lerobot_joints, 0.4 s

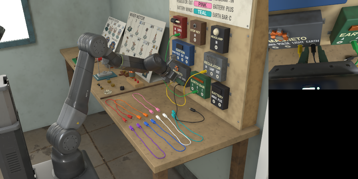R joints -18 36 77 -32 25 43, 752 117 905, 73 0 -69, 0 -100 0, 26. Torso joints 261. Base. Camera -46 -1096 1541, 36 83 -42, 91 -42 -6
{"j1.pos": -18.2, "j2.pos": 36.3, "j3.pos": 77.2, "j4.pos": -32.4, "j5.pos": 24.7, "j6.pos": 42.6, "grip.pos": 24, "t1.pos": 261.1, "forward.pos": 0.0, "left.pos": 0.0, "turn_left.pos": 0.0}

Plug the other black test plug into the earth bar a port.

{"j1.pos": -18.8, "j2.pos": 33.4, "j3.pos": 79.4, "j4.pos": -32.3, "j5.pos": 25.7, "j6.pos": 42.7, "grip.pos": 24, "t1.pos": 261.2, "forward.pos": -0.1, "left.pos": 0.0, "turn_left.pos": 0.0}
